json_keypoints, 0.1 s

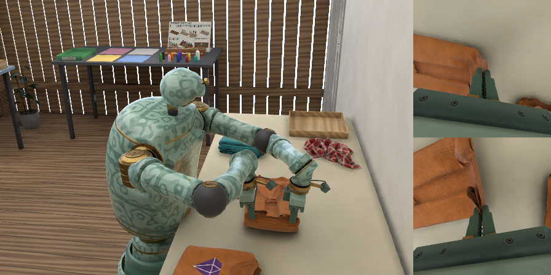R 422 -55 81, 12 11 -99, 17 -98 -9, 4. L 556 -31 80, -12 8 -99, 16 -98 -9, 4. Base. Camera 746 -1277 919, -34 85 -40, 93 36 -3
{"right": {"points": [407.5, -68.2, 198.9, 420.2, -43.2, 81.7, 424.2, -66.8, 79.5]}, "left": {"points": [570.7, -40.4, 199.2, 557.8, -43.0, 79.4, 554.0, -19.7, 81.6]}, "base": [0.0, 0.0, 0.000]}

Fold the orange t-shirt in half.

{"right": {"points": [403.9, -45.0, 218.5, 416.8, -23.0, 100.9, 420.1, -42.6, 99.3]}, "left": {"points": [568.2, -17.6, 218.5, 553.9, -19.0, 98.9, 550.7, 0.6, 100.8]}, "base": [0.0, 0.1, 0.000]}
